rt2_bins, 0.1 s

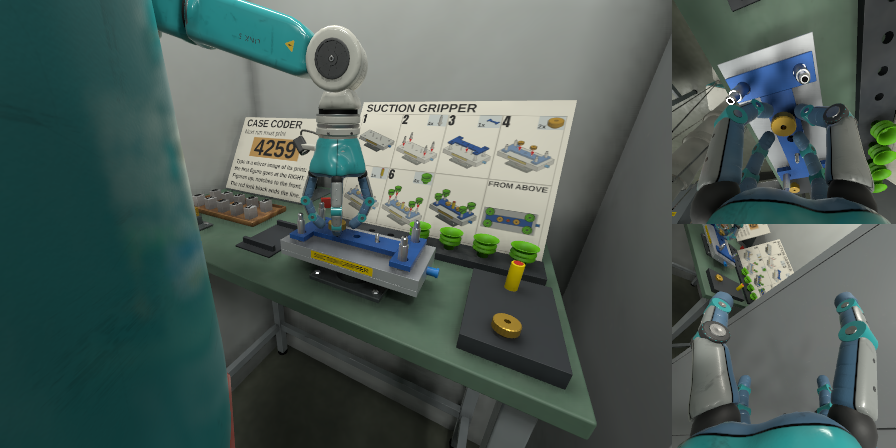R 420 -253 300, 39 91 -16, 91 -36 20, 126, tips 0 -73 123, 72 0 123, 0 72 123, -72 0 123. L 326 412 91, -1 0 -100, 54 84 0, 36, tips 0 25 123, 25 0 123, 0 -24 123, -25 0 123. Base. Head 59 23. Camera 124 79 254, 47 79 -40, 86 -52 0

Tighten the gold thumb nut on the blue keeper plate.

0 128 128 128 128 128 128 0 128 128 128 128 128 128 128 128 128 128 128 128 128 129 128 129 129 170 201 128 127 128 127 128 128 128 129 128 128 128 128 128 128 128 128 128
